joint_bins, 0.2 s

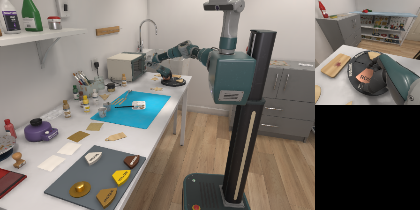R joints 99 66 -131 50 -99 103 6, 357 -702 44, -11 -56 -82, -98 21 -1, 32, tips 15 15 125, 15 80 126, 6 45 62, -10 43 56, -22 42 50. Torso joints 554. Base. Camera 281 1002 554, 8 -91 -41, -100 -9 1

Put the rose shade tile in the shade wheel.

128 128 128 130 127 126 127 46 128 128 128 128 128 128 128 128 128 128 128 128 128 128 128 128 128 128 128
